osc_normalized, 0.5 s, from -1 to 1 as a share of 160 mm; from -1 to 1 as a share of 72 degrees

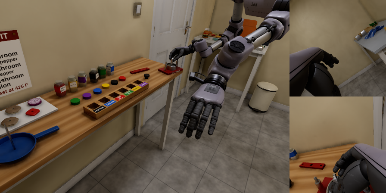R 332 -381 954, 75 16 -64, 24 -97 3, 23, tips 15 28 124, 22 65 126, 5 65 125, -12 60 122, -31 60 109. L 807 375 1060, 40 28 -88, -76 -44 -48, 96, tips 15 12 123, 26 -105 124, 5 -106 125, -16 -106 122, -40 -102 103. Base. Camera 1117 652 1383, -42 -75 -51, -89 45 8

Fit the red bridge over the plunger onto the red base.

[0.463, -0.122, 0.158, -0.033, 0.164, -0.017, -0.13, 0.000, -0.070, 0.001, 0.007, 0.075, 0.001, 0.000, 0.074, 0.002, -0.009, 0.108, 0.005, -0.020, 0.112, 0.001, 0.000, 0.000, 0.000, 0.000, 0.000, 0.000, -1.00, 0.000, 0.000, 0.000, 0.000, 0.000, 0.000, 0.000, 0.000, 0.000, 0.000, 0.000, 0.000, 0.000, 0.000, 0.000, 0.000, 0.000, 0.000]
